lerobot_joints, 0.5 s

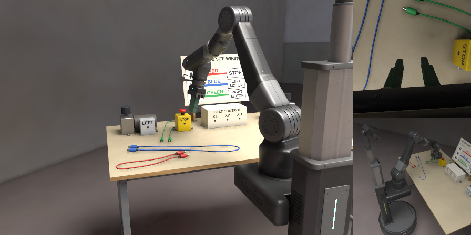R joints -17 41 71 15 65 -85, 605 152 151, -2 24 -97, 100 10 0, 31. Torso joints 453. Base. Camera -822 598 509, 94 -24 -26, -25 -97 -3
{"j1.pos": -16.7, "j2.pos": 41.3, "j3.pos": 71.3, "j4.pos": 15.1, "j5.pos": 65.1, "j6.pos": -85.0, "grip.pos": 28, "t1.pos": 452.8, "forward.pos": 0.0, "left.pos": 0.0, "turn_left.pos": 0.0}

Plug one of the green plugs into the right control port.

{"j1.pos": -20.4, "j2.pos": 45.0, "j3.pos": 65.0, "j4.pos": 13.8, "j5.pos": 72.0, "j6.pos": -101.0, "grip.pos": 28, "t1.pos": 452.8, "forward.pos": 0.0, "left.pos": -0.1, "turn_left.pos": 0.0}
